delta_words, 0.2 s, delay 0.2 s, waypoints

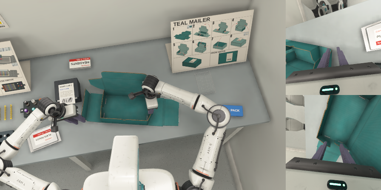R 29 1345 488, 0 100 -1, -18 1 98, 55. L -317 1371 419, 33 94 4, -93 33 -15, 30. Base. Camera 1427, 0 93 38, 100 0 0

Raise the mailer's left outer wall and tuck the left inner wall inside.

R right 1 down 12 tipaway 0 open 1 L right 20 away 10 cw 12 tipleft 18 close 4 B500500500
